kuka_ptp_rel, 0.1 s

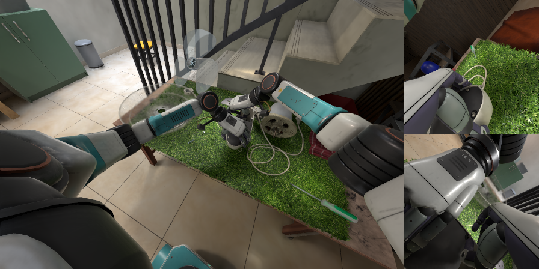R joints 87 -4 -84 42 -77 57 110, 652 163 101, 17 1 -98, -22 97 -3, 4, tips 18 31 104, 18 64 105, 6 36 87, -8 32 78, -18 32 70. L joints 41 37 -32 97 80 -67 -62, 552 116 67, 18 -15 -97, -6 98 -16, 80, tips 14 -1 122, 21 -95 121, 3 -98 123, -13 -104 119, -28 -93 102. Torso joints 185. Camera 175 42 544, 53 35 -77, 55 -84 0

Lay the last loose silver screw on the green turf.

R: PTP_REL {A1 0.00, A2 1.42, A3 -0.84, A4 2.91, A5 -1.35, A6 -2.48, A7 4.89}
R: GRIP(4.6)
L: GRIP(65.6)
